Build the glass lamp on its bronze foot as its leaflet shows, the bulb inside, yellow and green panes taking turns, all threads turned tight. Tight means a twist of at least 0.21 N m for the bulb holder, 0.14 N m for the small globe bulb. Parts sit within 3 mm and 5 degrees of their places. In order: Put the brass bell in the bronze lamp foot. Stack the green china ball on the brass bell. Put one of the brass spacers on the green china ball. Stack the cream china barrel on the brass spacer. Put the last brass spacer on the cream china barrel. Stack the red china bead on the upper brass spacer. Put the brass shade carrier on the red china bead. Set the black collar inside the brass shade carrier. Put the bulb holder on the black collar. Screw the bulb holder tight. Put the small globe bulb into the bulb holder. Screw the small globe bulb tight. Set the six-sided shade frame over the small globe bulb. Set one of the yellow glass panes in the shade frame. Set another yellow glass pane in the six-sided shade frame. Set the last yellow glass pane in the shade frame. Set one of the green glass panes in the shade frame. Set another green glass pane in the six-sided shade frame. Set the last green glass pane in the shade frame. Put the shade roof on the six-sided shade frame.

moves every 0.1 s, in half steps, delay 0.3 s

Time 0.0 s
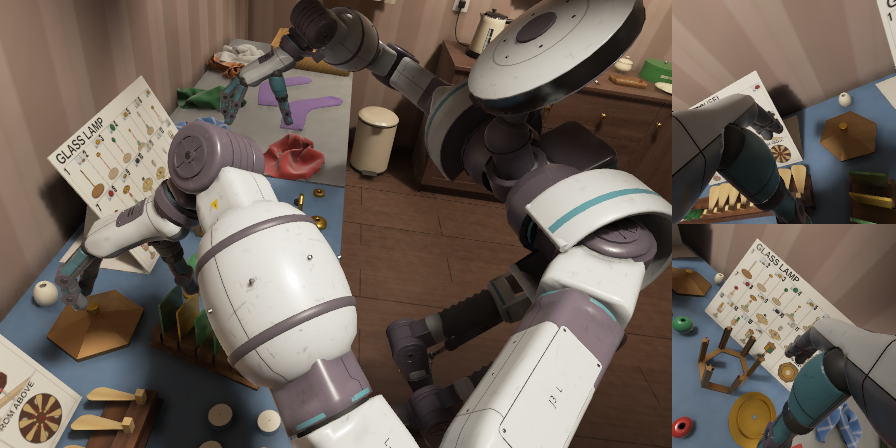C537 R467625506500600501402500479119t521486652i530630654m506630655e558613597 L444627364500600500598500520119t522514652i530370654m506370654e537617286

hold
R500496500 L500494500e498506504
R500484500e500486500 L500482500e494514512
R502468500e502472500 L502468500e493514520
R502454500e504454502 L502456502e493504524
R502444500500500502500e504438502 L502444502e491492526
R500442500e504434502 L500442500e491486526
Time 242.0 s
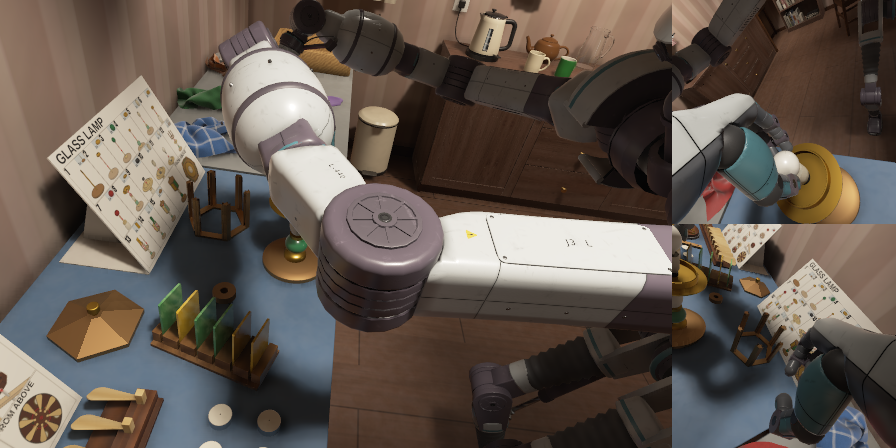C537 R473631524504600497425502434016t524533634i525583636m509554593e597601551 L498620447497600498416496446032t526469653i533415655m508417654e518576336

L499502498500502500500
Lt490472491
hold
Rt500499501i500502502m500500501
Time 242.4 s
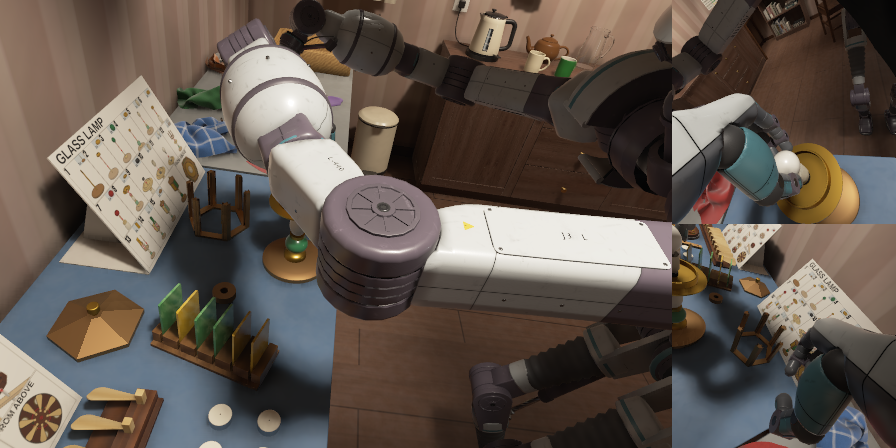C537 R473631524504600497425501434016t524533634i525583636m509554593e597601551 L498620447498600497413497451032t528469653i533415655m508417654e518576339

Rt501492510i499511512m499502514
Rt501479518i501528518m498514538 Lt489472491
Rt501467517i502538513m497548555
Rt498466508i505530504m498570543
Rt498477501i504513500m499559520 Lt488472491
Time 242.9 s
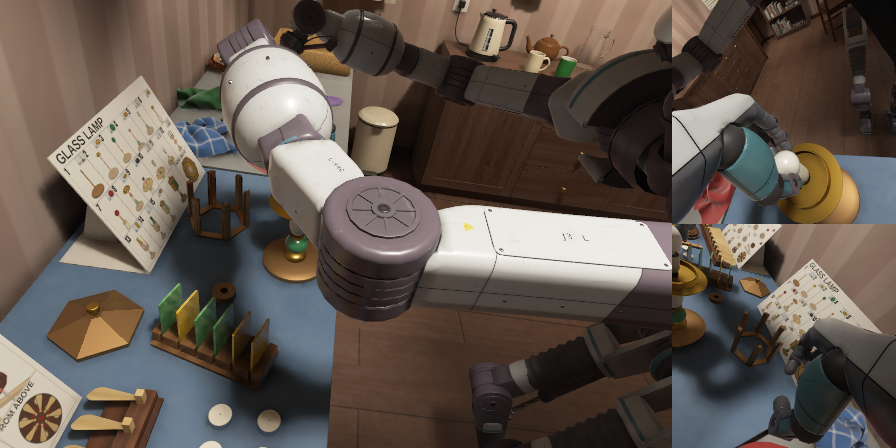C537 R474631524504600497425501434025t524527640i524592645m508554603e597601551 L498620447498600498413497451032t527468653i533415655m508417654e518576339

Rt497489499i503504500m500526502
Rt498495499i501503500m500510500
L500502500t487472490i499516495
Rm500504500
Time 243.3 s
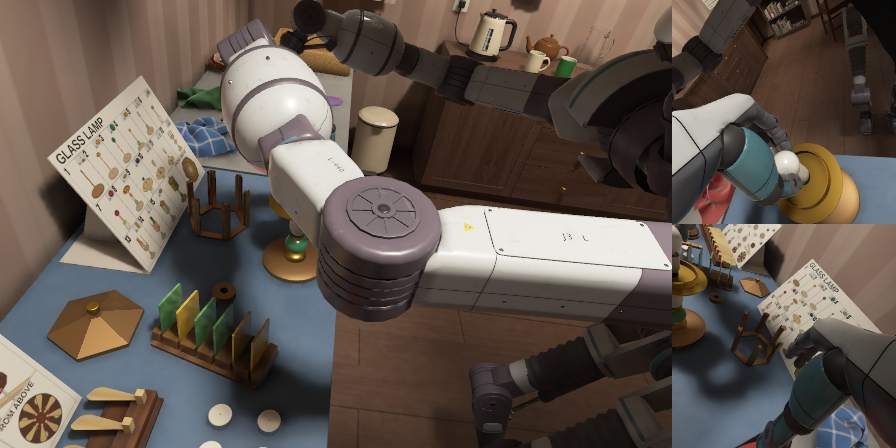C537 R474631524504600497425501434116t523489653i529627654m505625655e597601551 L498620447498600497413497451032t526469653i533415655m508417654e518576339

Rt500507501i500498500m500495499 Lt494486497i500508498m501506498
Rt500511501i500495500m500490499 Lt501500500i499500500m500501500
Rt500512501i500493500m500489500 Li499499500m500499500
Rt500511500i500494499m500489500 Lt499500500i499499500
Rt500510500m500490500 Lt499500500i500499500m500499500
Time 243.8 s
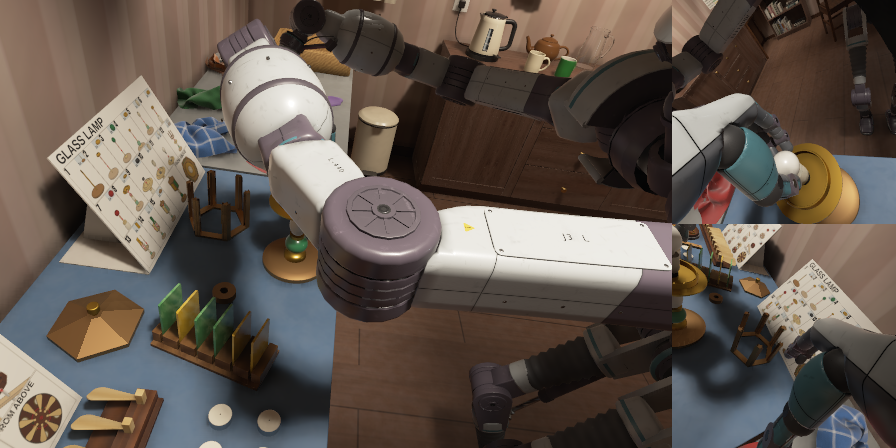C537 R473631524504600497425501434119t521488652i530626655m505629655e597601551 L498620447498600497413497451032t526469653i534416655m508417654e518576339

Rt500510500i500495499m500489500 Lt499501500i500499500m500499500
Rt500511500i500493499m500489500 Lt499504500i500495500m500495500
Rt500511500i500490500m500489500 Lt496505500i500495500m501494500
Rt500510500i500490500m500489500 Lt495504500i500497500
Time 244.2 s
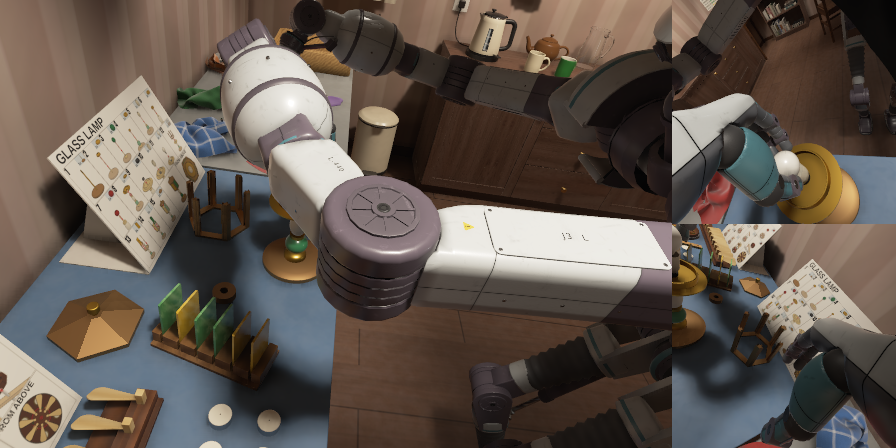C537 R473631524504600497425501434091t522504653i530616655m505614654e597601551 L498620447498600497413497452036t527471653i533413655m508415655e518576339

Rt500510500i500490500m500490500 Lt496501500m501499500
Rt500509500i500490500m500490500 Lt498499500i500501500
Rt500508500i500489500m500495500
Rt500501500i500489500m500495500
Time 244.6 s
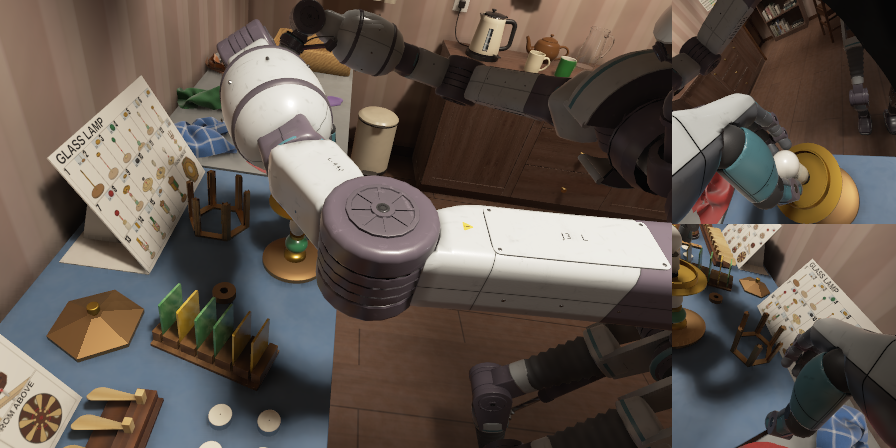C537 R473631524504600497425501434065t521517653i529605655m505600654e597601551 L498621447498600497412497452046t524475653i533409655m509409655e518576339

Rt500502500i500495500
Rt500499500i501500500m501500500
Rt500506499i500497500m500498500
Rt500501500i500498500m500499500
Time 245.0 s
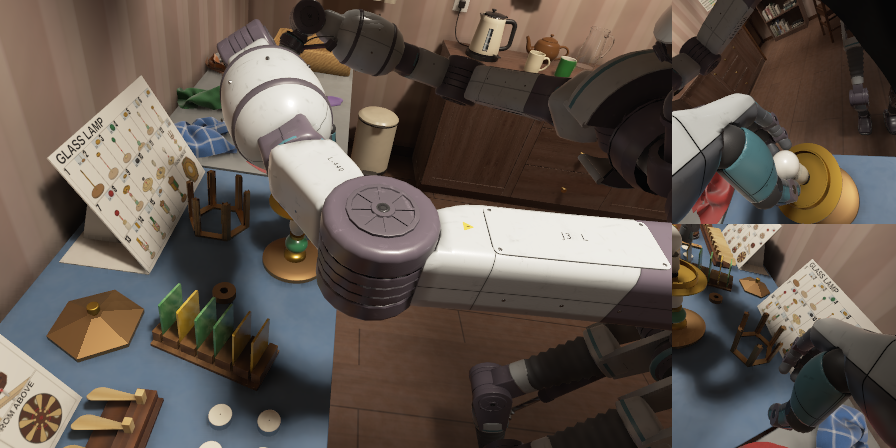C537 R473631524504600497425501434045t521526653i529591655m506590654e597601551 L498621447498600497412497452045t522475653i533409655m509409655e518576339

Rt500503500i500498500
Rt500499500
hold
R508498491500504500500
R526496476500508500500
R547492455502512501500 L500488500
R569486438502518501500 L502468499
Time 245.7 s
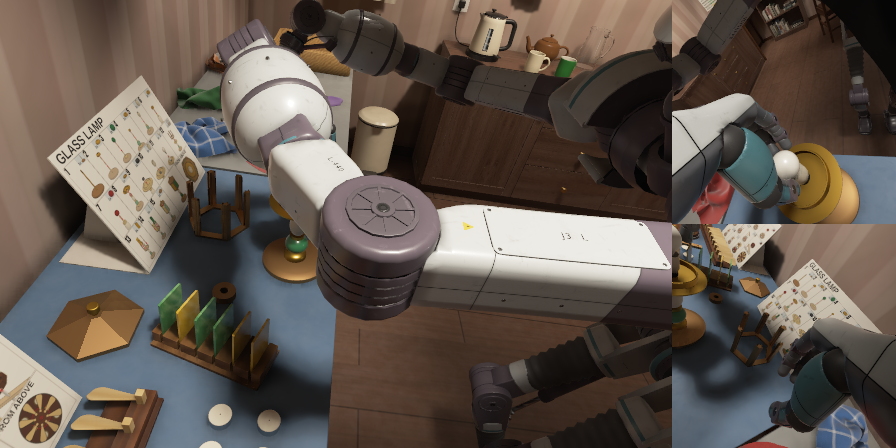C537 R473631524504600497425501434039t522528653i530588655m506588654e597601551 L498621447498600497412497452045t522474653i533410655m509409655e518576339

R580482424501522502500 L501448496e499468498
R582484419498524501500 L501440489e499462496
R578486412498524501500 L499442469e502468470
R571488408498524501500 L498452436e502478443
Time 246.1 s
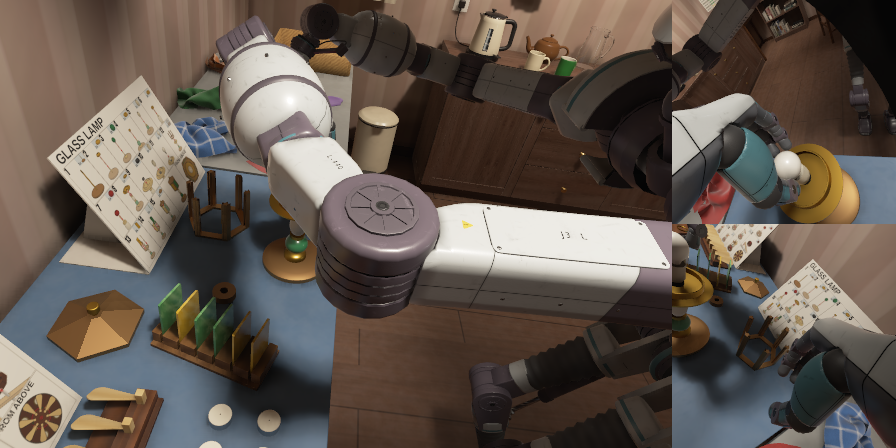C537 R481630516504600499420502440040t521528653i530588655m506588654e606599556 L498618447498600497412497452045t522474653i533410655m509409655e518575339

R556490400500524500500 L493466406e506488415
R535488392500526500500 L493474392e511494403
R501496391499528498500 L494484387e513500404
R463504403499528498500 L492494388e518504405
